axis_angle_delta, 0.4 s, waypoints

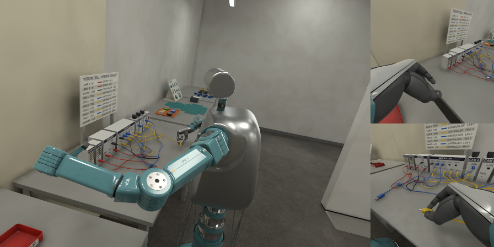R 311 -414 68, -11 66 -74, 99 16 0, 1, tips 16 36 123, 17 57 125, 7 45 63. L 517 403 232, -23 -63 -74, -94 34 0, 12, tips 15 -28 125, 15 -66 125, 6 -43 74. Base. Camera 50 1013 694, 16 -94 -31, -97 -22 14

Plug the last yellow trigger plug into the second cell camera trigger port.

right position: 5.1 -2.7 1.3; rotation: 0.00 -0.01 -1.00 16.4; gripper: 0.0; thumb: 0.2 1.2 -0.4; index: 0.2 -1.3 -0.5; middle: 0.0 0.0 0.0
left position: 0.0 0.0 0.0; gripper: 1.2; thumb: 0.0 0.0 0.0; index: 0.0 0.0 0.0; middle: 0.0 0.0 0.0
